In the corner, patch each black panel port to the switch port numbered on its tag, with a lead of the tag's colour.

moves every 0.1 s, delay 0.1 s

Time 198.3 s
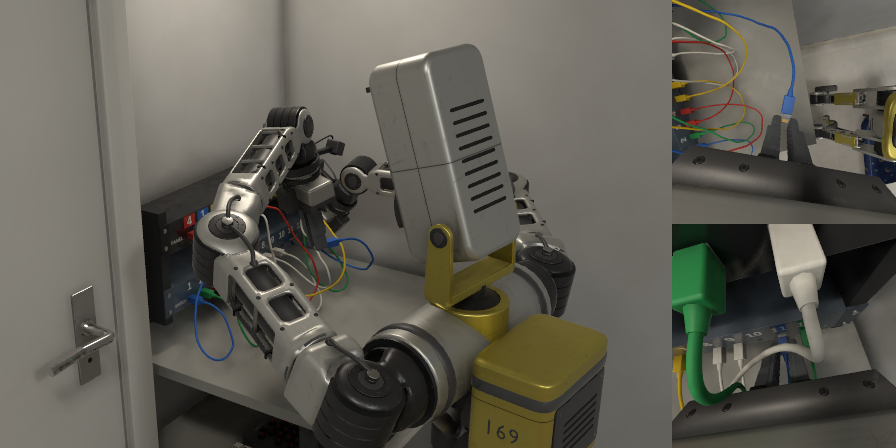C521 R485687706445576534552500586013e578644653 L497654620520597514555500417010e467624546

hold
R493500505
R493500505
R493500505
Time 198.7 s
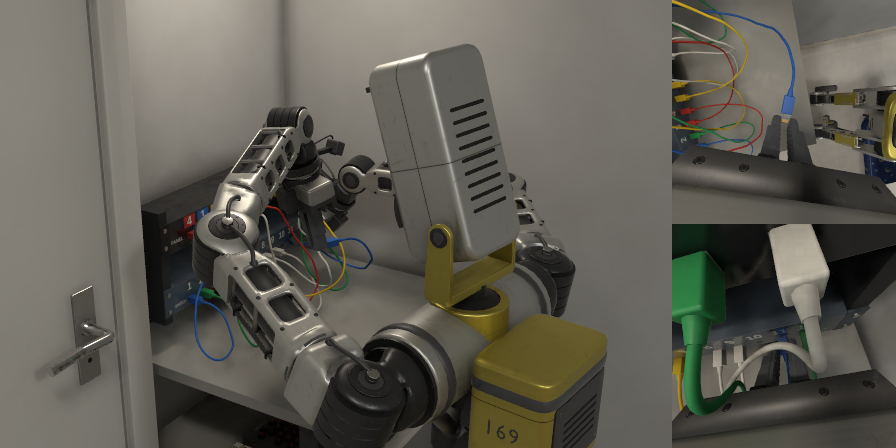C521 R484687707445576533552500586013e577644653 L497654620520597514555500417010e467624546

R493500505
R492501505
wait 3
R490501506
hold
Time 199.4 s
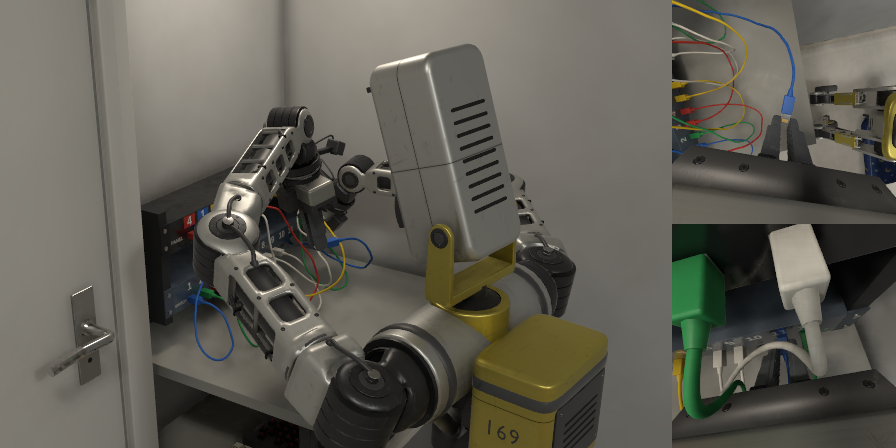C521 R484687707445577533552500586013e576644653 L497654619520597514555500417010e467624546

R495501503
R500501500501500502510
R500501499501500502507
hold
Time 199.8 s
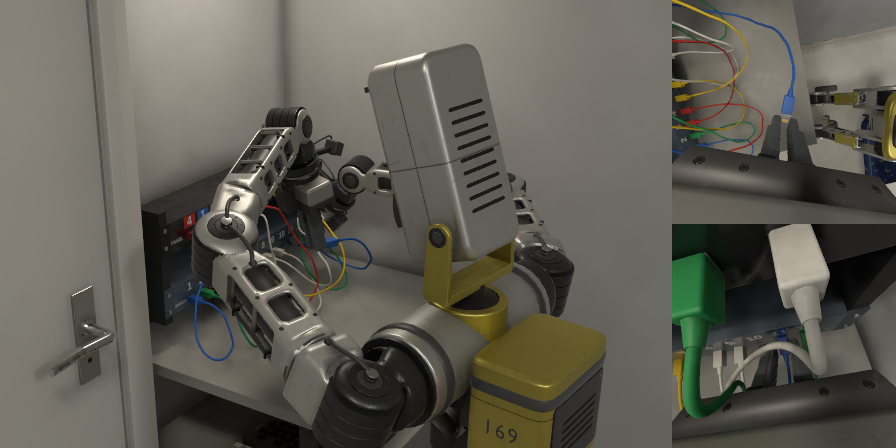C521 R484687707444576533552500586023e577644653 L496654620520597514556500417010e467624546

R501500500
R502498500
R507489496500500499500
R515476491
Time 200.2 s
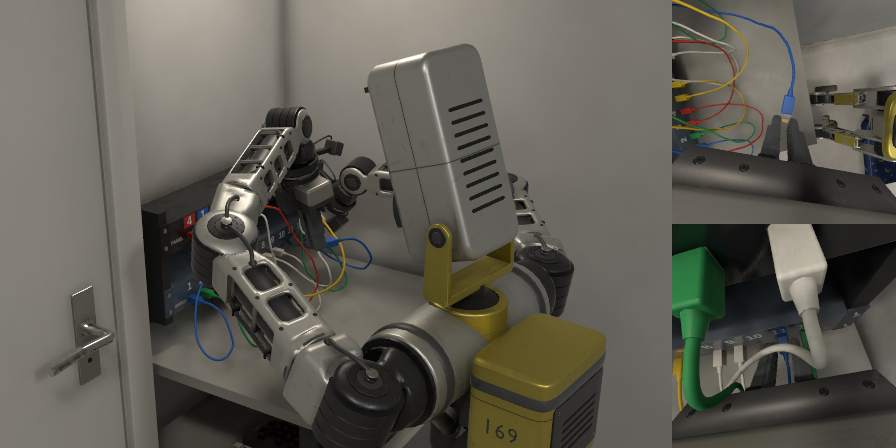C521 R484687707444575534552500586020e578645653 L496654620520597514556500417010e467624546

R524463485500500499500
R530456481499500499505 L500501500500501500500
R533453478e534485493 L500505502500506500500
R534454476499499499500e533489492 L500510504499510500500
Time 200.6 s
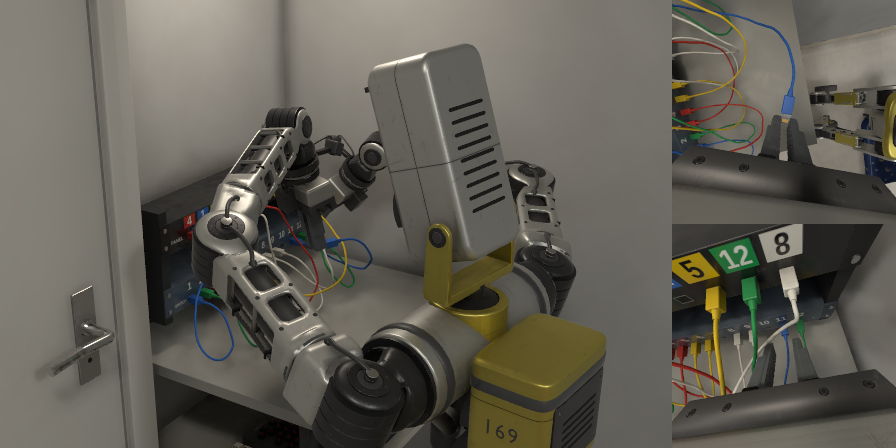C521 R495670700445576534552500585025e588641652 L496654620521597513554500416010e467624546

R532457469500495499500e530495492 L500512505499512500500
R528463460500490500500e530499491 L500511505500511501500
R519473449500483500500
R511483441499477499500 L501502500500502500500
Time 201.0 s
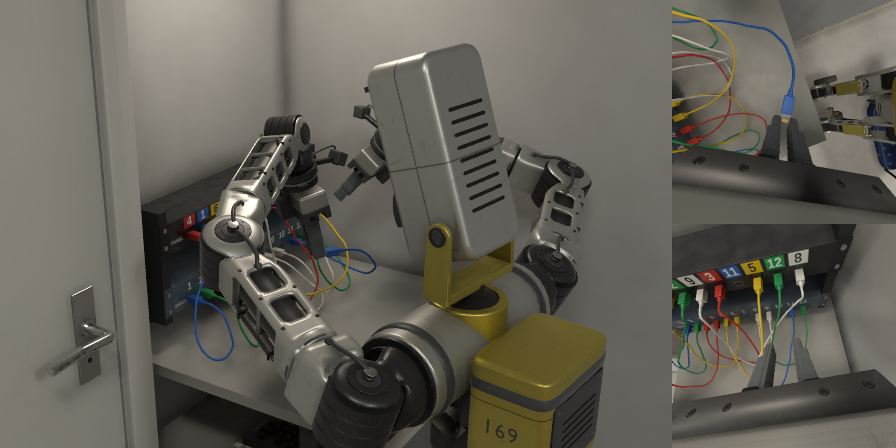C521 R508653685442576528543500590025e602638649 L496659622522597509540500408010e469627549

R505490437499473499500 L500500500
R502493436499471500500
R501495436500471500500
R501496436500472500500 L500500500
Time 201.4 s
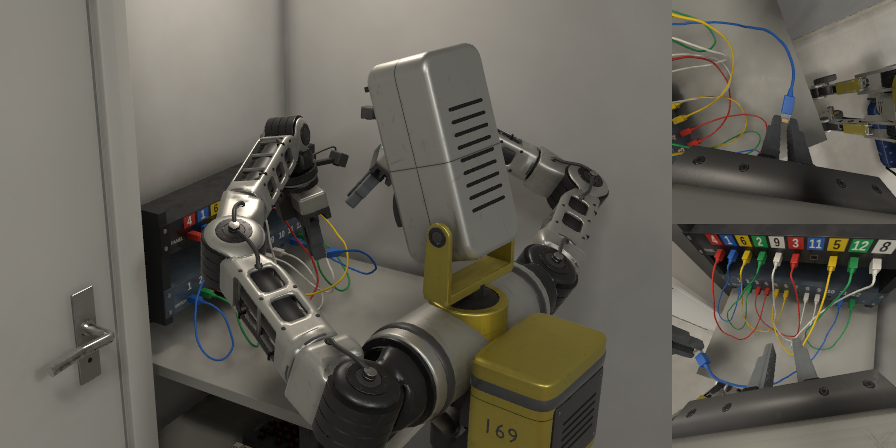C521 R510649659436576504506499600025e609640647 L497659622522597509540499408010e470627550

R501496436499472500500
R499499438499472499500
R489511449499478499500e490495504
R480523462499486500500e486496505
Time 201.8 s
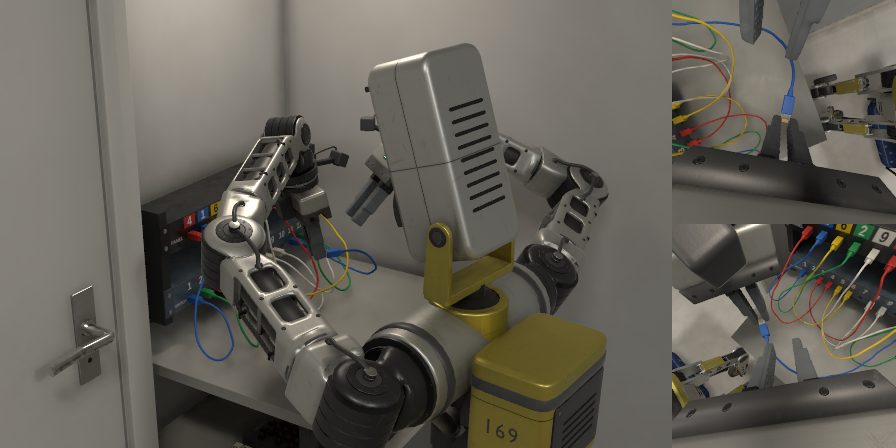C521 R511648633439577480468499595025e609639647 L497659622522597509540499408010e470627550

R480525477e488497504
R485520489500498500500e491498503
R491511496e493499502
R496505498500500500475e497503502
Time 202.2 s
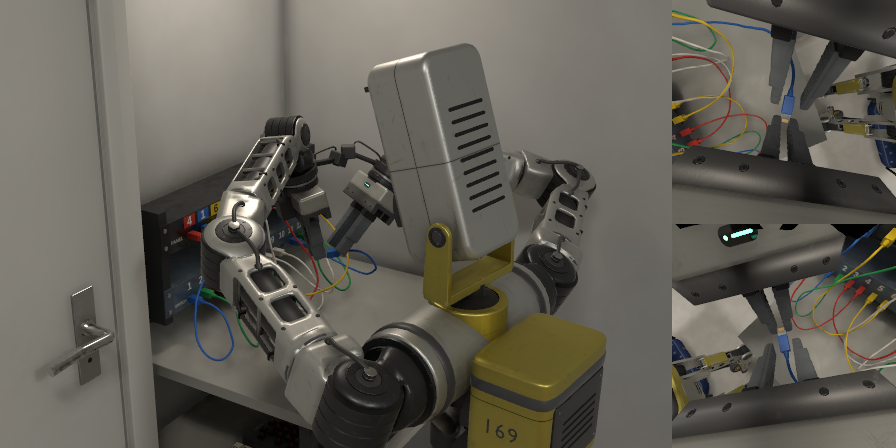C521 R503657625441577475460500592025e604638648 L497659622522597509540499408010e470627550

R499501500e501500500
Re501501500
hold
hold
